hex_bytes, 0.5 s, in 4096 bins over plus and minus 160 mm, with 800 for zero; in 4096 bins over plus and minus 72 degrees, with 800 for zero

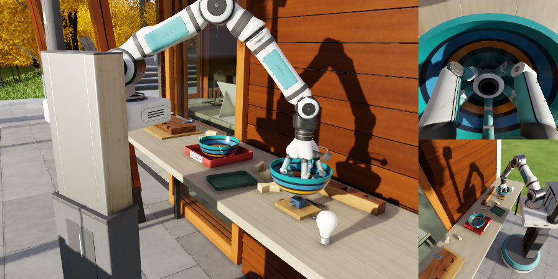R 305 443 1025, 0 100 0, -91 -1 41, 51, tips 0 -33 146, 32 -11 146, 20 27 146, -19 27 145, -32 -10 145. Base. Camera 547, 0 28 96, 100 -1 0

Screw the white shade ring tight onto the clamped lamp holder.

7FE7FE80E80D7FCE2DC59800800800800800800800800800800800800800800800800800800
